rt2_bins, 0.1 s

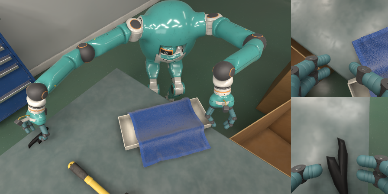R 656 -712 36, 35 -36 -87, -59 -80 9, 48, tips 0 -33 130, 12 32 131, -12 32 131. L 712 97 108, 46 9 -89, -23 -95 -21, 29, tips 0 24 145, 12 -22 146, -12 -22 146. Camera 1039 -243 773, -60 5 -80, 9 100 -1

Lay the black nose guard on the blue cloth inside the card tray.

0 128 128 123 128 128 129 158 128 128 128 128 128 128 128 128 128 128 128 128 128 128 128 196 128 128 128 128 128 128 128 128 128
